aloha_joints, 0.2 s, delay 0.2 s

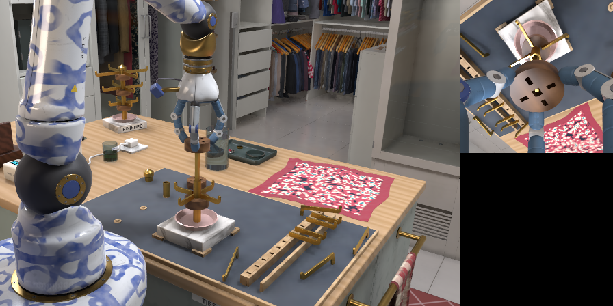R joints 11 4 11 113 0 63 -29, 426 0 243, 1 1 -100, 87 50 1, 51, tips 0 -32 146, 29 17 146, -29 17 146. Torso joints 592. Base. Camera -376 -604 572, 79 51 -34, 55 -83 3
[0.193, 0.065, 0.197, 1.969, -0.006, 1.100, -0.514, 0.36, 0.000, -0.032, 0.146, 0.029, 0.017, 0.146, -0.029, 0.017, 0.146, 0.592, 0.000, 0.000, 0.000]

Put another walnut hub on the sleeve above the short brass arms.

[0.192, 0.070, 0.197, 1.980, -0.007, 1.084, -0.513, 0.25, 0.000, -0.024, 0.144, 0.018, 0.010, 0.143, -0.019, 0.010, 0.143, 0.592, 0.000, 0.000, 0.000]
